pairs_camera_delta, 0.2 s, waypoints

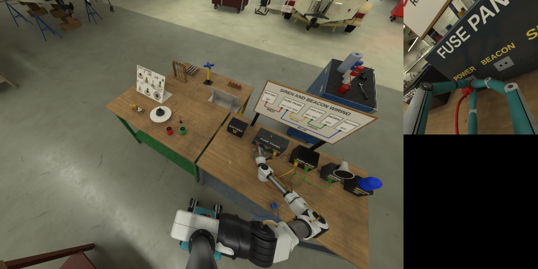R 501 102 1202, 15 -68 72, 27 73 63, 7, tips 0 -10 199, 6 3 198, -7 10 199. Base. Camera 1123, -1 -54 -84

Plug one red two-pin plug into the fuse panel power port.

position x=+4 y=-2 z=+6 rotation rx=-0.1 ry=+0.0 rz=+0.0 grip=+11 thumb thumb_x=+0 thumb_y=+21 thumb_z=-8 index index_x=-21 index_y=-12 index_z=-10 middle middle_x=+23 middle_y=-19 middle_z=-12 | base forward=+0 left=+0 turn_left=+0.0
